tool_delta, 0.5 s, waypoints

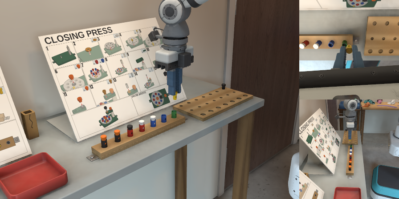R 61 332 881, -1 100 1, 70 0 71, 14. Camera 424, -1 38 93, 100 3 0

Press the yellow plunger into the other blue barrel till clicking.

R495446515500499509486
